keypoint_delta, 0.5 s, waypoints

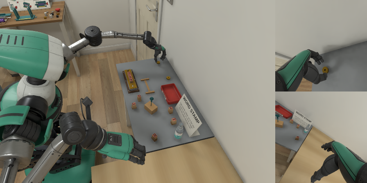R -54 539 242, 0 100 0, 100 0 10, 96, tips 15 -12 123, 21 106 124, 4 106 125, -13 107 122, -28 104 102. L 146 733 1025, 0 100 -1, -81 -1 -58, 37, tips 15 -21 124, 24 -73 125, 6 -73 125, -10 -40 66, -21 -39 60. Camera 765, -1 72 69, 100 1 0

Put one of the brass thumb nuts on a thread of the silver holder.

R500500500 L494511497503501503496501498t500500500i499501500m500500500r500500500l500500499
